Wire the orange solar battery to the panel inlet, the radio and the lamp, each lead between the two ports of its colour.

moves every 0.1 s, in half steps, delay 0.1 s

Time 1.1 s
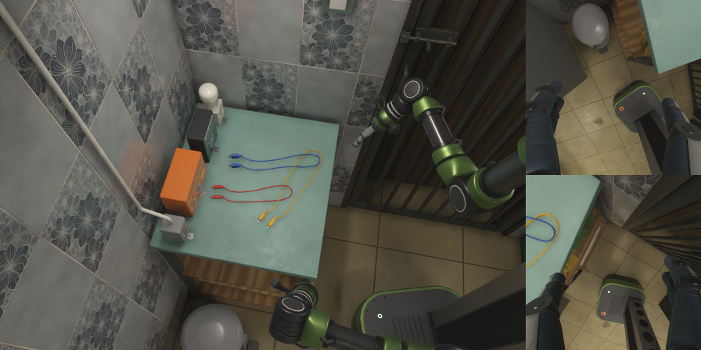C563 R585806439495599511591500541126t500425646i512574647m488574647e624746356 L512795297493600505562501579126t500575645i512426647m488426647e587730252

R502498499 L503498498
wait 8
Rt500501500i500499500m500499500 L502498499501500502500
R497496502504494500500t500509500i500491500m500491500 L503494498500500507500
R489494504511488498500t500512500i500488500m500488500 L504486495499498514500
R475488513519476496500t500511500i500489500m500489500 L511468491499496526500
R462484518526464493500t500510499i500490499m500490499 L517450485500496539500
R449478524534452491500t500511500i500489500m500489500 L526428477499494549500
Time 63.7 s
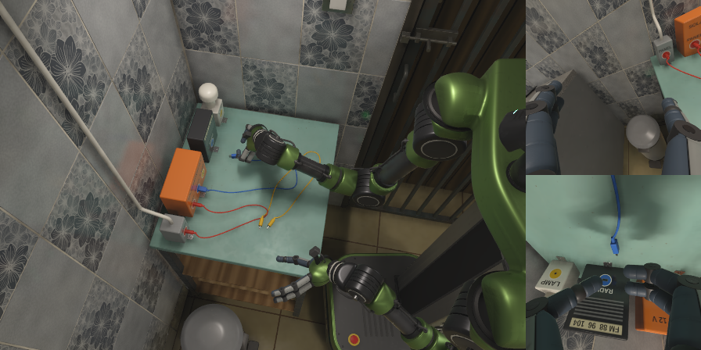C563 R471825440450584521491519402025t500479630i512520630m488521630e576810392 L502796318403525493508555583126t500575645i512426647m488426647e618810263

R502524499504488489500
hold
hold
hold
hold
R498504501498500497500
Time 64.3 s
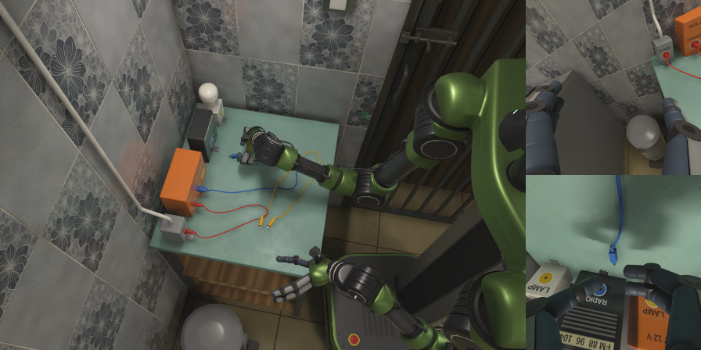C563 R471829440454587519499521402025t500479630i512520630m488521630e576810392 L502796318403525493508555583126t500575645i512426647m488426647e618810263

R497508502496500491500
R492518506491500484500
R489526508487498475500
R484538512482498469500
R481542514478498464500
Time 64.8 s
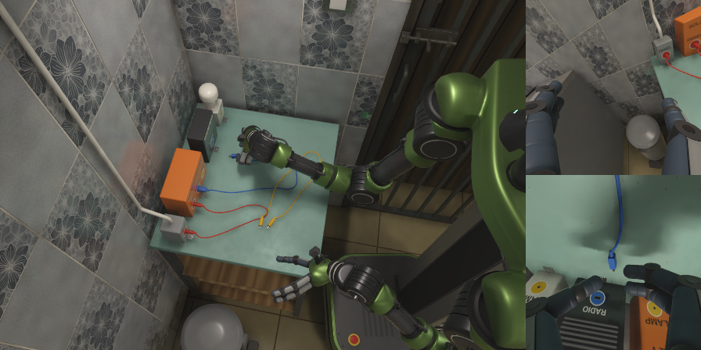C563 R469832441463592514501516401025t500479630i512520630m488521630e571809394 L502796318403525493508555583126t500575645i512426647m488426647e618810263

R482546513479498465500
R484544512482498469500
R489542508487498475500
R492538506490498483500
R497532502
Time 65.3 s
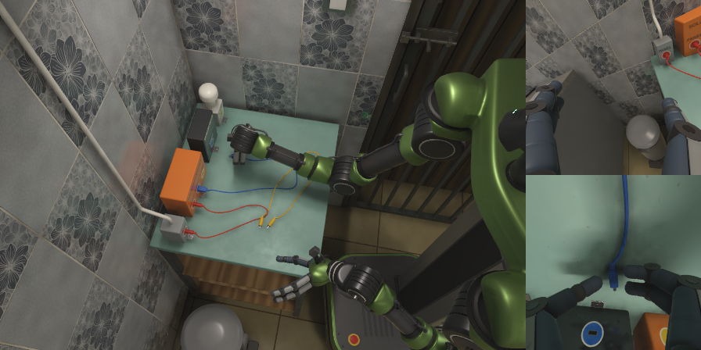C563 R466842443485599501505502400025t500479630i512520630m488521630e558803399 L502796318403525493508555583126t500575645i512426647m488426647e618810263

R500526500
R502518499
R502510499
R503508498
hold
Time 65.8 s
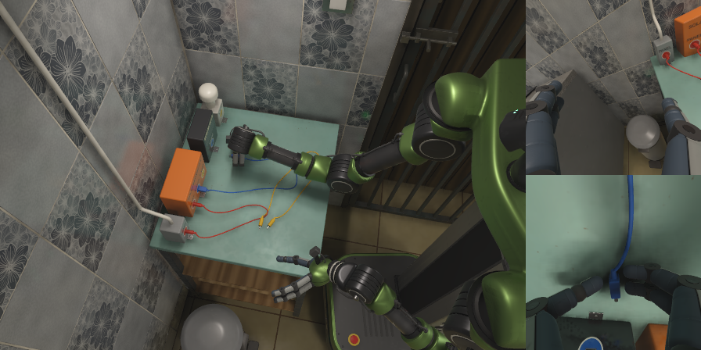C563 R466846443487599499505500400024t500479629i512520630m488521630e555801400 L502796318403525493508555583126t500575645i512426647m488426647e618810263

hold
R503506498t500504500i500496500m500496500
R503504498
Ri500496501m500495501
R503502498t500504501i500496501m500495501
R503498498t500504501i500496501m500495500
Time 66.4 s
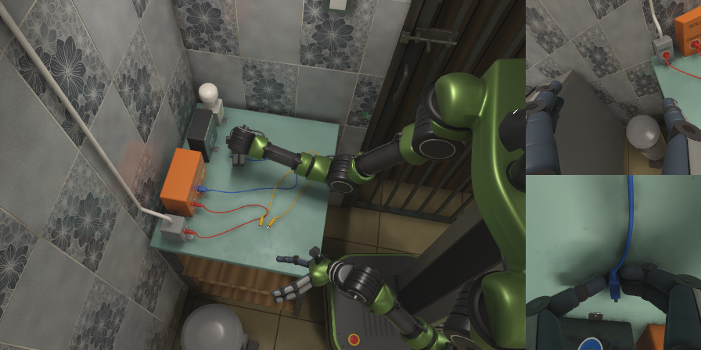C563 R466846443487599500505500400016t500483629i512516630m488516631e555802400 L502796318403525493508555583126t500575645i512426647m488426647e618810263

R504492499500502500500t500504501i500496501m500495500
R506486501500508500500t500504500i500495500m500494499
R511478502500518500500t500499500i500495500m500497500
R521474505500532500500t500499500i500494500m500500499
R534476509500544500500i500494499
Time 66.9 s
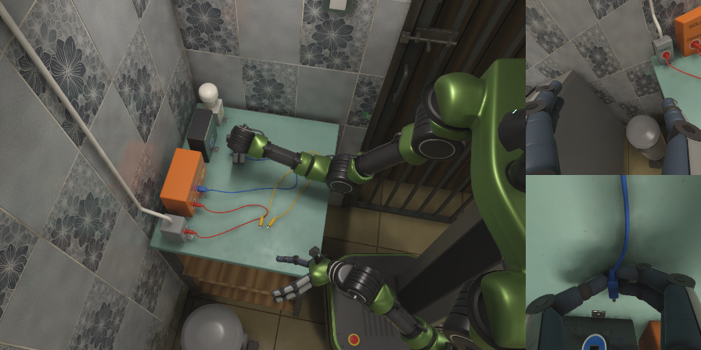C563 R467844443488599500499500400009t500485630i512511631m488511631e555801400 L502796318403525493508555583126t500575645i512426647m488426647e618810263

R551482515500558497500i500494499
R563488518500566497500i500494499
R567494520500568500500t500504498i500497498m500497499
R563502518500566500500t500508495i500495496m500494497
R551508515500558500500t500512493i500493494m500492496
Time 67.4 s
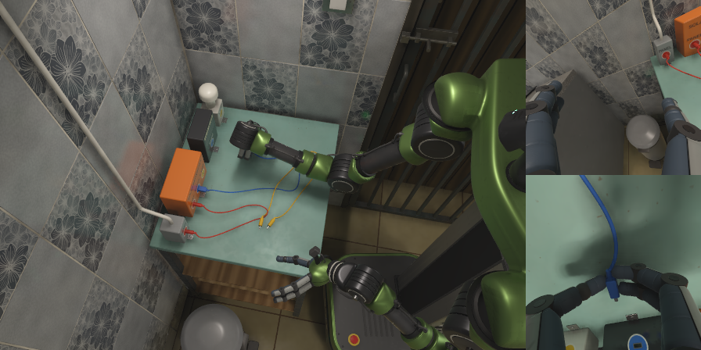C563 R478842447489599505458500409008t500484630i512507632m488512630e556802401 L502796318403525493508555583126t500575645i512426647m488426647e618810263

R537512510500546500500i500493495
R522516506502532499500t500510495
R511518502502518499500t500509495
R504516499
R503512498
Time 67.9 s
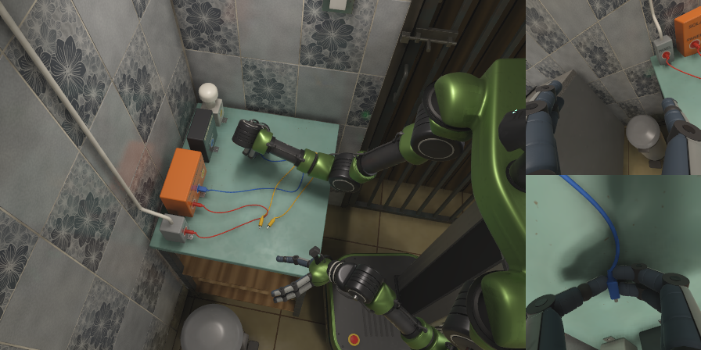C563 R484845449491599508435500424006t500486629i512507631m488511630e558802402 L502796318403525493508555583126t500575645i512426647m488426647e618810263

R502506499
hold
hold
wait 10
Rt500507495i500494496m500494497 Lt500492500i500509500m500509500
Rt500502498i500502498m500500499 Lt500488500i500512500m500512500
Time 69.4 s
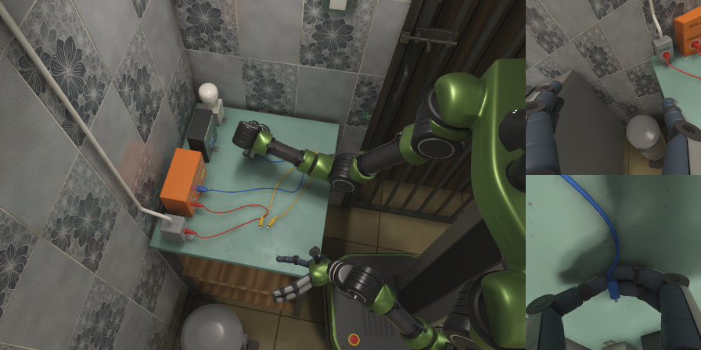C563 R484846449491599508435501424006t500486629i512507631m488511630e558802402 L502796318403525493508555583126t500575645i512426647m488426647e618810263

Rt500495500i500510500m500506500 Lt500489500i500511500m500511500
Rt500493501i500512500m500508500 Lt500489499i500511499m500511499
Rt500492502i500512501m500508501 Lt500489500i500511500m500511500
Rt500496501i500506500 Lt500489500i500511500m500511500
Rm500502500 Lt500488500i500512500m500512500
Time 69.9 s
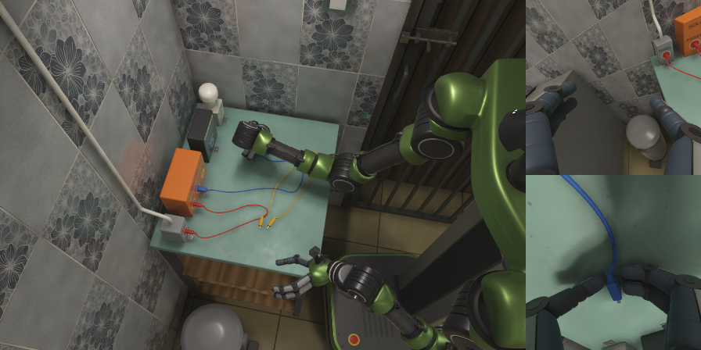C563 R484846449491599508435501424022t500480629i512519630m488519630e558802402 L502796318403525493508555583094t500556646i512445647m488445647e618810263

Lt500489497i500512496m500512496
Lt500489493i500512492m500512492
Lt500487487i500513485m500513485
Rt500499500 Lt500487486i500512487m500512487
Lt500488490i500510492m500510492
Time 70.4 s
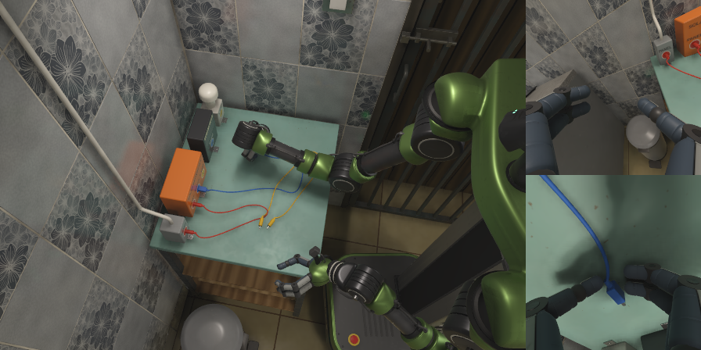C563 R484846449491599508435501424024t500479629i512520630m488520630e558802402 L502796318403525493508555583054t500537636i512466636m488466636e618810263

Lt500489495i500510497m500510497
Rt500499501 Lt500491499i500506500m500506500
Lt500495500i500505500m500505500
Li500502500m500502500
Lt500493497i500506498m500506498
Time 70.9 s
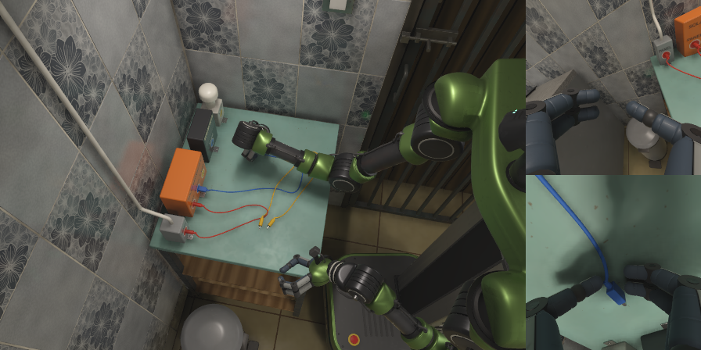C563 R484846449491599508435501424024t500479629i512520630m488520630e558802402 L502796318403525493508555583030t500524630i512477631m488477631e618810263

Lt500498500i500503500m500503500
Lt500493497i500505498m500505498
Lt500501502i500500501m500500501
R502496499 L502500499497500502500t500501501
R502490499 L502500499491502504500t500503502
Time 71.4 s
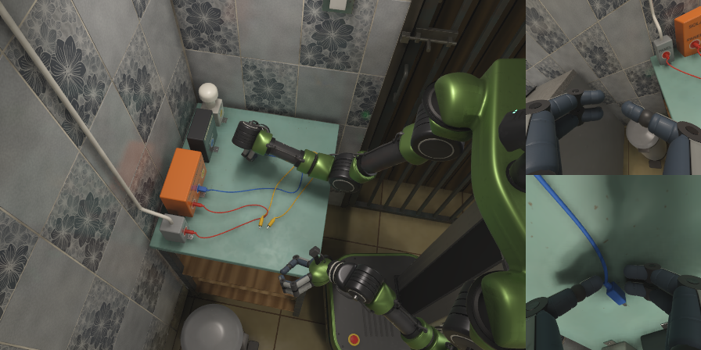C563 R484846449491599508435501424024t500479629i512520630m488520630e558802402 L502796318403525493508555583021t500519628i512481630m488481630e618810263

R504478495500500503500 L500500497479506508500
R508462487502498506500t500501500 L496500495467510512500
R517448472508492511500 L493504490452514516500
R525440454514484515500 L486508485440516520500
R536440434519470519500 L480510480431518518500
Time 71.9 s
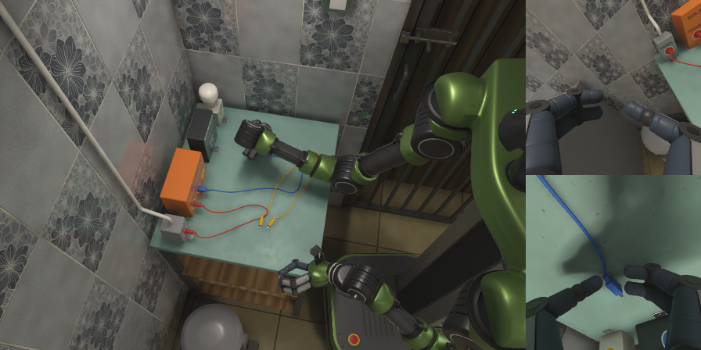C563 R485840446487599510436500423024t500479630i512520630m488520630e560804400 L501797318401516494508571570023t500521630i512480631m488480631e619810262

R545446417525458521500 L474514475427520519500
R552454402528446521500 L469516471426522515500
R557460393530440520500 L464522465426522510500
R560464386531436519500 L460524463426522508500
R565468382530436517500 L453526460425524503500
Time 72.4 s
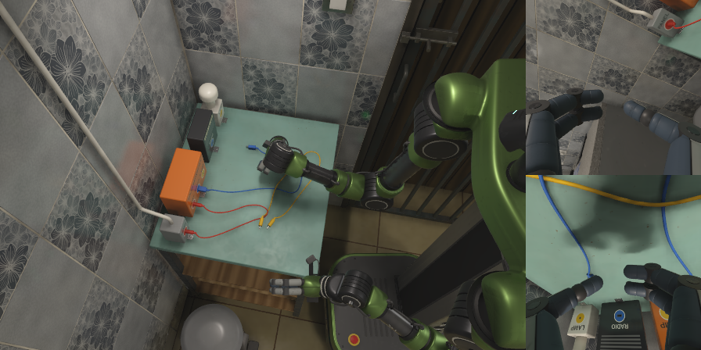C563 R494830428468592520465508407024t500479630i512520630m488520630e581812390 L495800312400504505505597523023t500521630i512480631m488480631e619810264

R565470380529436516500 L449528458426524500500
R566470377526436515500 L448530456425524496500
R566472377526434515500 L447532455425524493500
R566474377525434514500 L445532453426526488500
R565478380525432514500 L444532454426526485500
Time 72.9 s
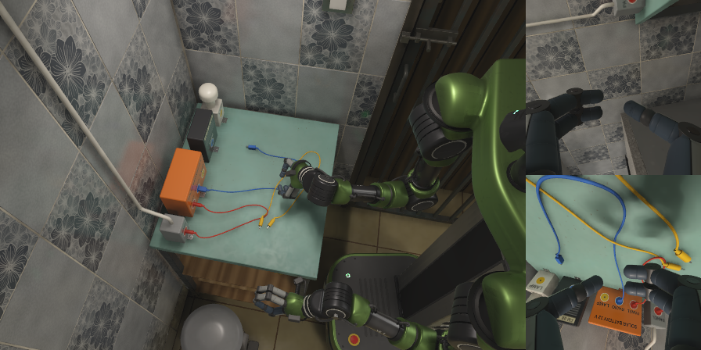C563 R507823403448583520508527404024t500479630i512520630m488520630e613812389 L484806303402511519505595469024t500521630i512480631m488480631e615812270

R562480382525432514500 L444532454429526481500
R558484387525430514500 L445530456428524476500
R556486394524428512500 L447530459430524472500
R550488406524428512500 L450528463432524468500
R543492421523428511500 L454526465434524464500
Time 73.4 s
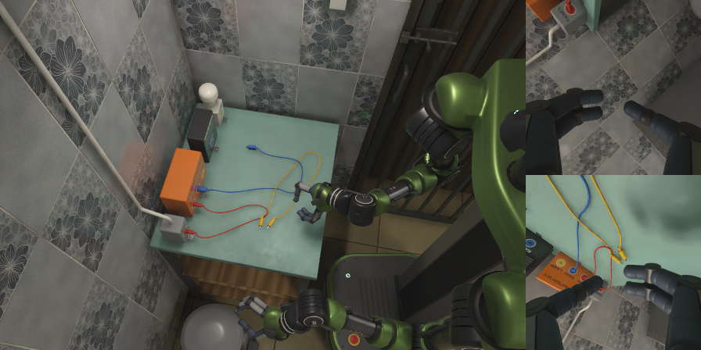C563 R519819379434575505547546425024t500479630i512520630m488520630e632805408 L472814294411538524507566425024t500521630i512480631m488480631e600813276

R534496438522430509500 L459524468436524460500
R525500454520436507500 L464520475438524456500
R519500469515448506500 L471516481443522457500
R513500480511460504500 L479512488449520458500
R507500490507474502500 L487508492459516465500
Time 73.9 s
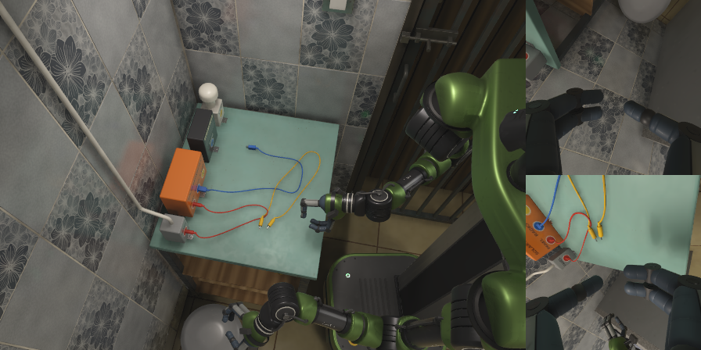C563 R524818367432572486571559460024t500479630i512520630m488520630e641796421 L464819289430570514505525403024t500521630i512480631m488480631e581811280

L494504495470510473500
L496502495482506483500
hold
hold
hold
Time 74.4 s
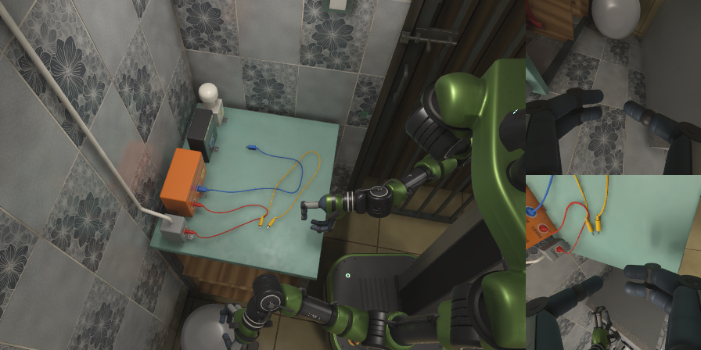C563 R525818366433572482573560468024t500479630i512520630m488520630e646794419 L463821287443582505501507400024t500521630i512480631m488480631e571809283

L503498500500500500500
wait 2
L502498499 B500498494
B500494484
B500490471
B500485459
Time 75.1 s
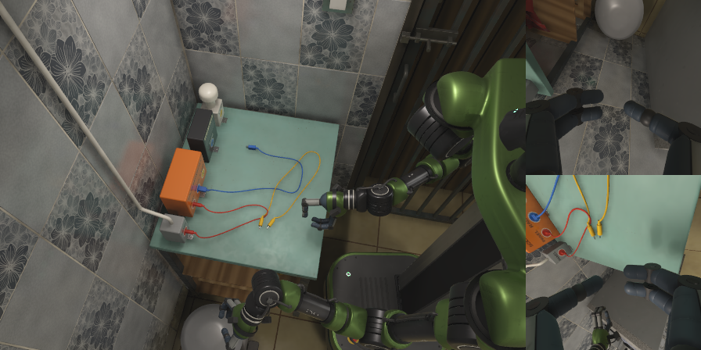C563 R526818370433572484572560466024t500479630i512520630m488520630e648794419 L462821293443582507498507400024t500521630i512480631m488480631e570809285

B501481448
B501478440
B500476432
B499474426
B499472421
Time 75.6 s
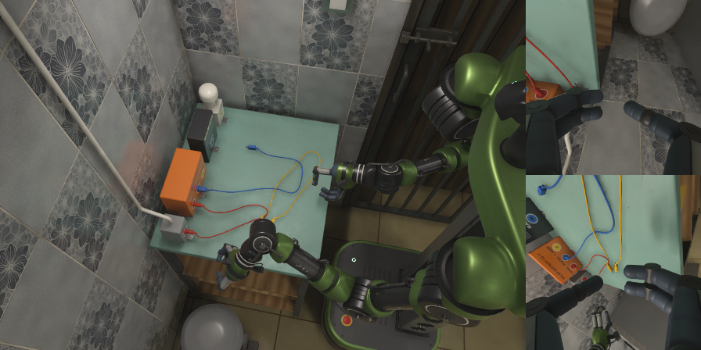C563 R536818400431572498564560451024t500479630i512520630m488520630e664794422 L457821337446582519477507403024t500521630i512480631m488480631e562809305

B499471418
B499471417
B500472419
B500473423
B500474428
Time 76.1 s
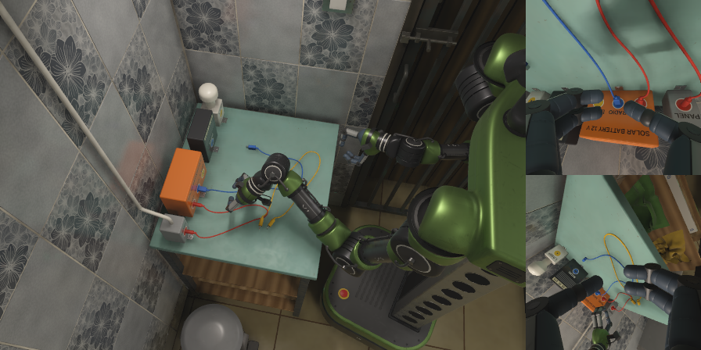C563 R561818436433572518547560435024t500479630i512520630m488520630e690794420 L467821399454582533450507413024t500521630i512480631m488480631e558809337

B499477434
B500480443
B500483453
B501487464
L498500498500500500500 B500491475
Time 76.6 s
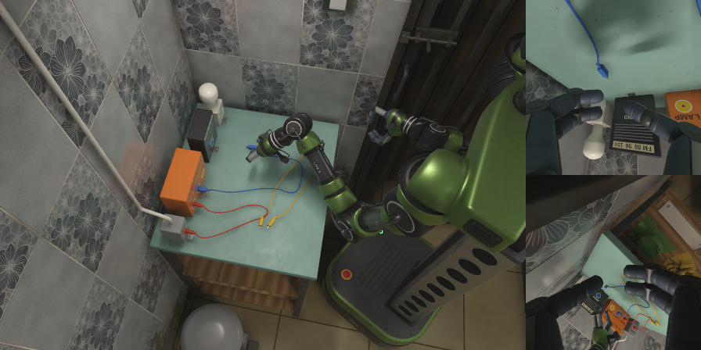C563 R585818456438572532532560427024t500479630i512520630m488520630e709794413 L486821440461582542433507426024t500521630i512480631m488480631e562809362

B500496487
hold
hold
hold
hold
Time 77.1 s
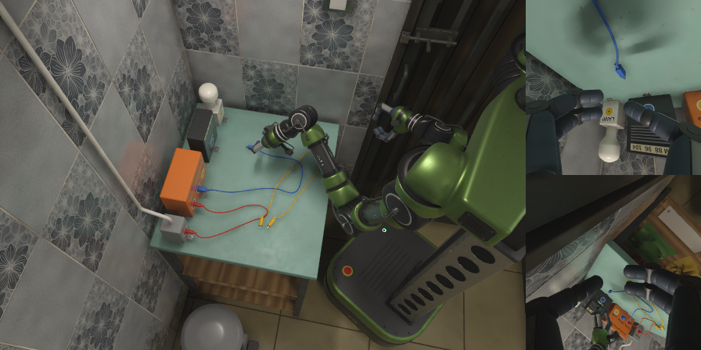C563 R588818458439572534530560426024t500479630i512520630m488520630e712794411 L489821445463582543431507428024t500521630i512480631m488480631e563809367

hold
hold
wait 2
E503500
E519498
E547495
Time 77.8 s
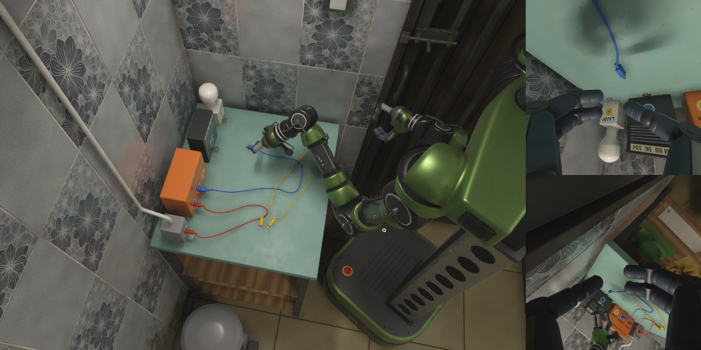C563 R588818459439572534530560426024t500479630i512520630m488520630e712794411 L489821446463582543431507428024t500521630i512480631m488480631e563809367

E581492
E613489
E638486
E654484
E657484
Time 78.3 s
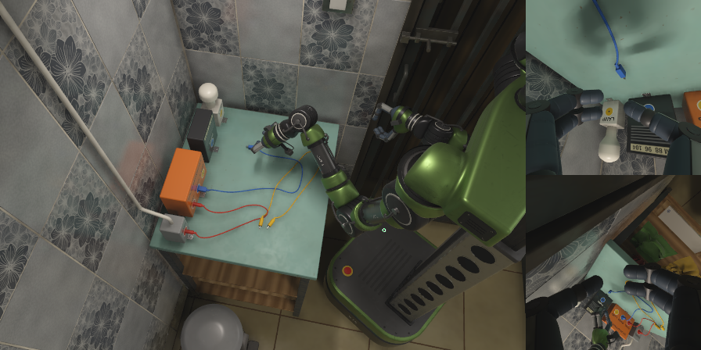C563 R588818459439572534530560426024t500479630i512520630m488520630e712794411 L489821446463582543431507428024t500521630i512480631m488480631e563809367

E650485
E630487
E602490
E566493
hold
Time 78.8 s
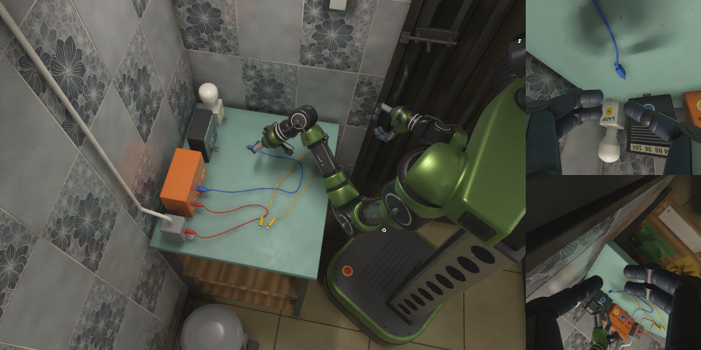C563 R588818459439572534530560426024t500479630i512520630m488520630e712794411 L489821446463582543431507428024t500521630i512480631m488480631e563809367

hold
hold
hold
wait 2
L498504498498500498500
L496508497496500497500
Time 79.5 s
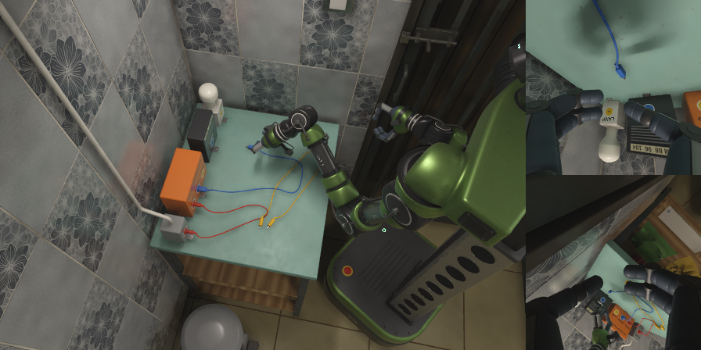C563 R588818459439572534530560426024t500479630i512520630m488520630e712794411 L489821446463582543431507428024t500521630i512480631m488480631e563809367

L493514495493498493500
L491520493491498491500
L491520495491498493500
L492518497493500495500
L496512497496500497500
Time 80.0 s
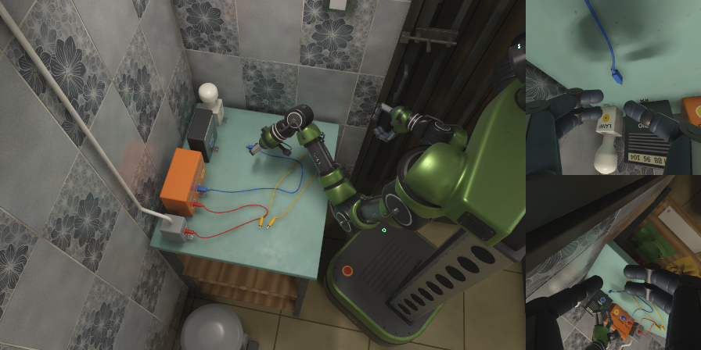C563 R588818459439572534530560426024t500479630i512520630m488520630e712794411 L488824445466586539432506427024t500521630i512480631m488480631e562808369

hold
hold
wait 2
R500494498 L500494500
R500482498e500482500 L500480500e500482502
R500462498e500464500 L502462498e500464500
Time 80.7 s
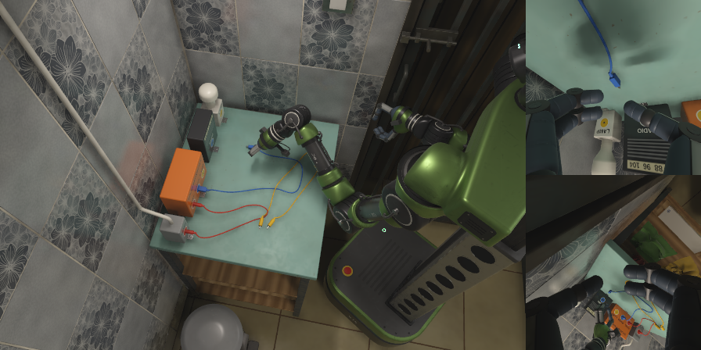C563 R588818459440572534530560426024t500479630i512520630m488520630e712794411 L487826445468587537432506427024t500521630i512480631m488480631e561807370

R502444498e500448498 L502444498e500448500
R502436498e500446498 L502436498e498444502
R502438498e500446498 L502436498e499444504
R500444498e500446500 L500444498e498446502
R500460498e500450500 L500460498e502450498
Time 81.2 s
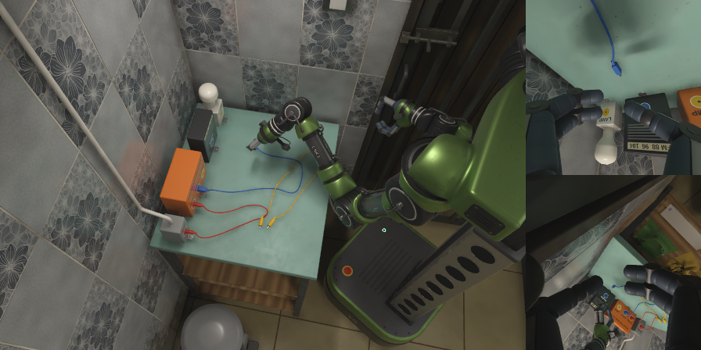C563 R588808459439572534530560426024t500479630i512520630m488520630e712785411 L487815445467587537432506427024t500521630i512480631m488480631e561798370

hold
R502492498
hold
hold
L500496498504494499500
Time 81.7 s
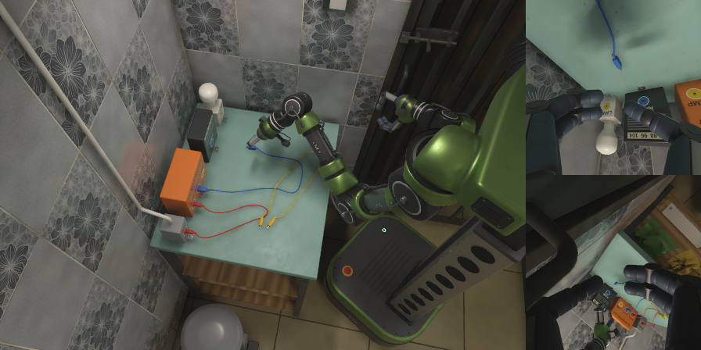C563 R588803459439572534530560426024t500479630i512520630m488520630e712778411 L487810445468587537432506427024t500521630i512480631m488480631e561792370

L500498498508488497500
L498506498513478494500
L494520499517468490500
L490542499520456483500
L488562500521448479500
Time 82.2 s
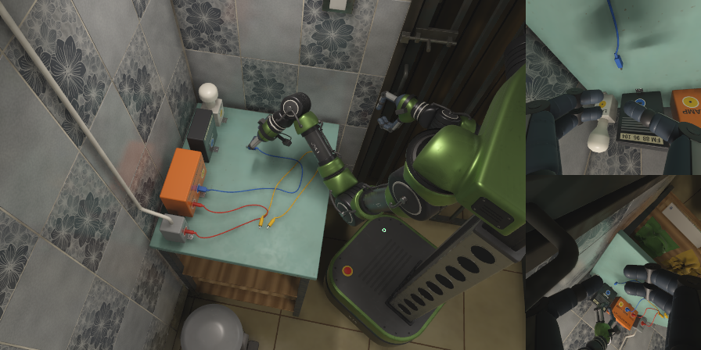C563 R588803459439572534530560426024t500479630i512520630m488520630e712778411 L486812445466585539443514419024t500521630i512480631m488480631e560792370

L488574502519448477500
L488574502515454478500
L492560499512464480500
L496542499506476485500
L500522498503486492500
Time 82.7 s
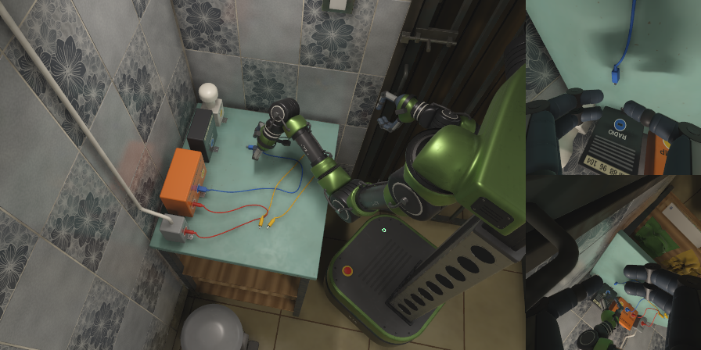C563 R588803459439572534530560426024t500479630i512520630m488520630e712778411 L484826445466586538475531408024t500521630i512480631m488480631e557790372

L500508498501494496500
hold
hold
hold
L500504502496500499500
L499508504491500495500
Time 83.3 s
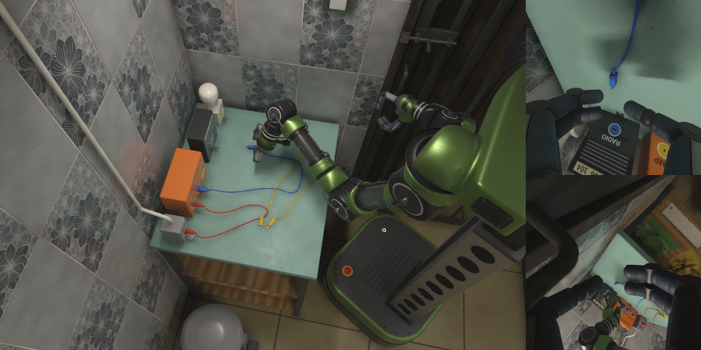C563 R588803459439572534530560426024t500479630i512520630m488520630e712778411 L483828445467587537480532407024t500521630i512480631m488480631e556790373

L497520510485500490500
L494528515476498485500
L493538521469498480500
L491544523463498477500
L491546523463498477500
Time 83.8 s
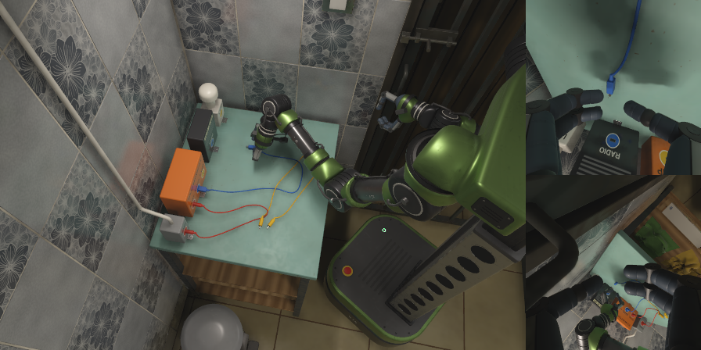C563 R588803459439572534530560426024t500479630i512520630m488520630e712778411 L483833447473593526483522404024t500521630i512480631m488480631e551785380

L493546521467498478500
L494542515474498485500
L497540508482498488500
L500534502
L502526498
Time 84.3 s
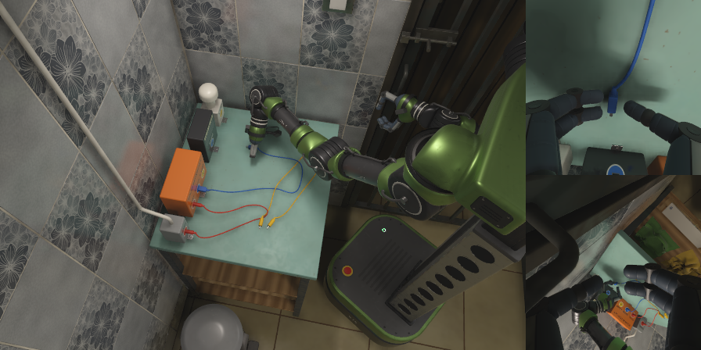C563 R588803459439572534530560426024t500479630i512520630m488520630e712778411 L481843451487599504486502401024t500521630i512480631m488480631e540769398

L501518496
L500510498
L500508498
hold
hold
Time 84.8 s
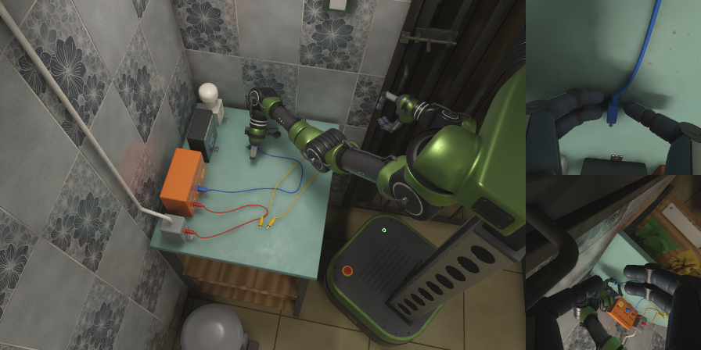C563 R589803458439572534530560426024t500479630i512520630m488520630e712778411 L481846451488599502486500401023t500521629i512480630m488480631e538765400

hold
Lt500496501i500505501m500505500
L502504498
Lt500496501m500505500
Lt500496501i500505500m500505500
L501500496t500496500i500505500m500505500
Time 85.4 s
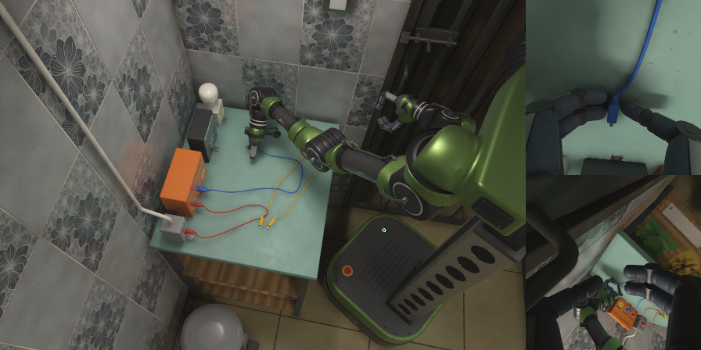C563 R588803459439572534530560426024t500479630i512520630m488520630e712778411 L481846452488599502486500401016t500517629i512485631m488485631e538765400

L502494498502502502500t500495500i500505500m500505500
L502486498507508505500t500496500i500505500m500505499
L504478497511514511500t500500501i500501500m500501499
L509472495520526517500t500497498i500502498m500503498
L517470494525536525500t500493495i500505497m500506497
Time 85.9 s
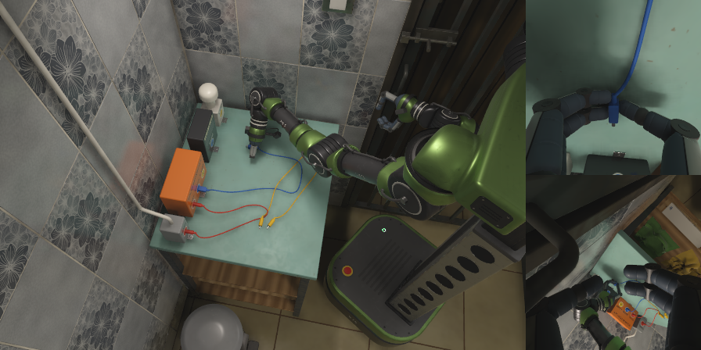C563 R588803459439572534530560426024t500479630i512520630m488520630e712778411 L481845452486599505483503402008t500514630i512489631m488489631e540770397

L525474493529548533500t500490493i500507496m500508496
L533476494527554537500i500507496
L544480496523560539500
L554482499517564540500
L563486500509566539500
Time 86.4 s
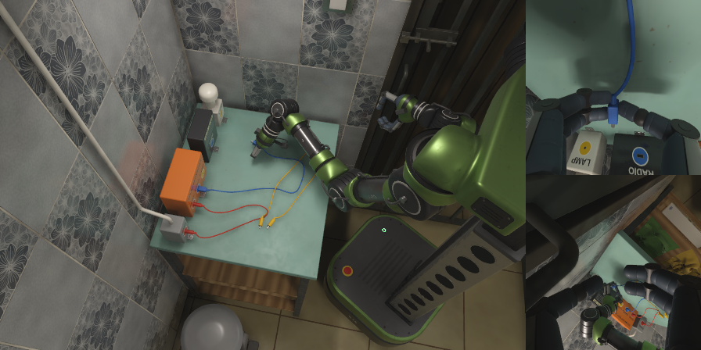C563 R589803459439572534530560426024t500479630i512520630m488520630e712778411 L486840452471591530450513414005t500512628i512490630m488489631e557789377

L571490501501568536500
L575494502490568532500
L577496502481570527500
L575500504474570520500
L569504505467568512500
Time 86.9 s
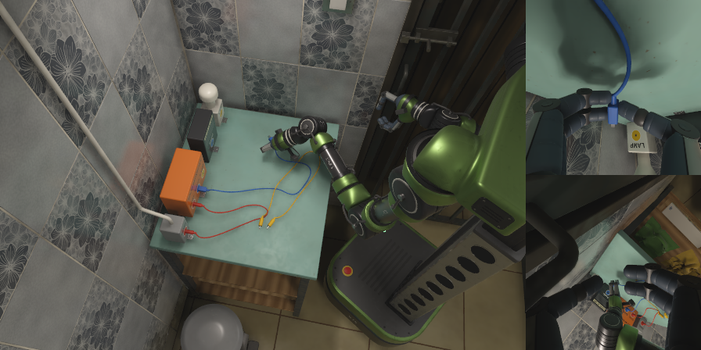C563 R588803459439572534530560426024t500479630i512520630m488520630e712778411 L500837452469584544414495449005t500512628i512490630m488489631e570796359

L559510504462566505500
L551512503459564497500
L539514503458562489500
L529516504458558485500
L517520504463550483500
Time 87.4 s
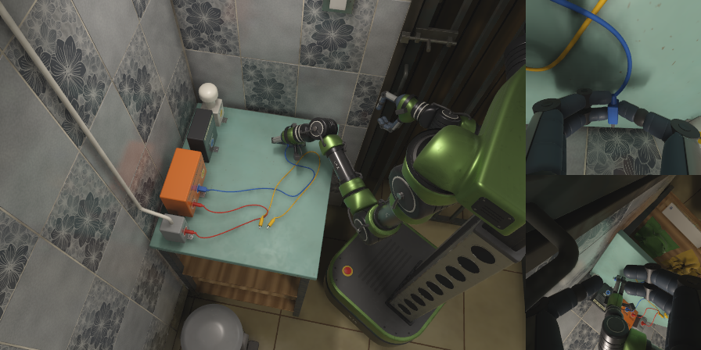C563 R588803459439572534530560426024t500479630i512520630m488520630e712778411 L513840453485594532401486497005t500512628i512490630m488489631e572797357

L510522503469540482500
L504524501478528485500
L504522499485516490500
L502518498493508495500
L502512498
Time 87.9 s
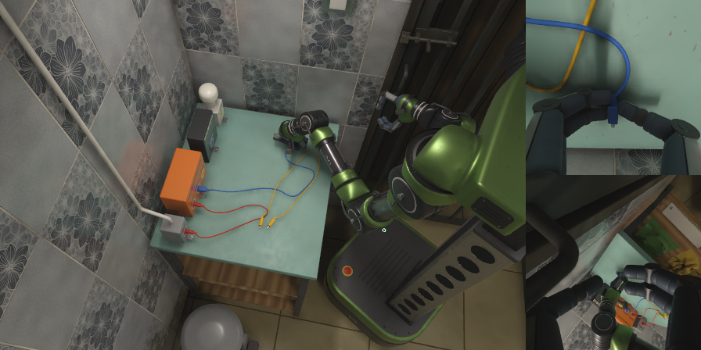C563 R588803459439572534530560426024t500479630i512520630m488520630e712778411 L516845454503599513403499526005t500512628i512490630m488489631e568795364

L500506498
hold
hold
hold
Lt500493496i500505497m500506496
Lt500499499i500499499m500500498
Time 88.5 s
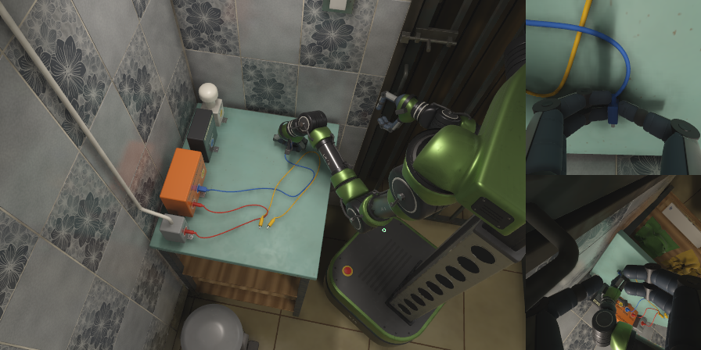C563 R588803459439572534530560426024t500479630i512520630m488520630e712778411 L516846454504599512404500527005t500512628i512490630m488489631e568795365

Lt500506501i500492500m500493499
Lt500509501i500491500m500491500
Lt500509502i500491501m500491501
Lt500505501i500495501m500495501
Lt500503501
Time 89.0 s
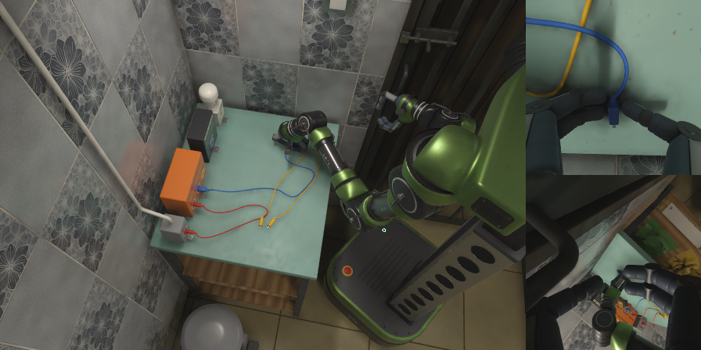C563 R588803459439572534530560426024t500479630i512520630m488520630e712778411 L516846454504599512404500527021t500520629i512482630m488481630e568795365

hold
hold
hold
L502498498
L502492498
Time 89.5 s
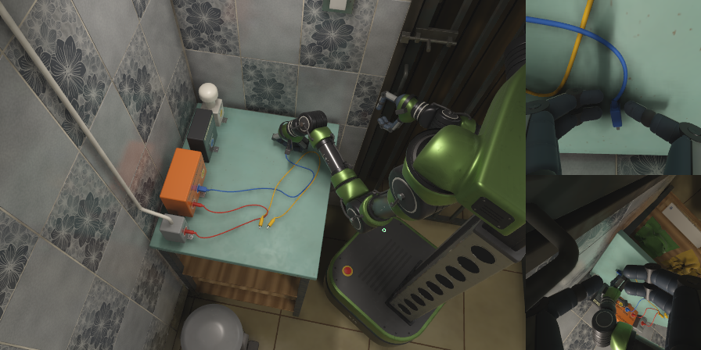C563 R588803459439572534530560426024t500479630i512520630m488520630e712778411 L516846454504599512404500527024t500521629i512480631m488480631e568795365

L502482498500498502500
L504470499501494506500t500499500
L508462501500486512500t500499500
L512456502501478520500
L519458504502468528500
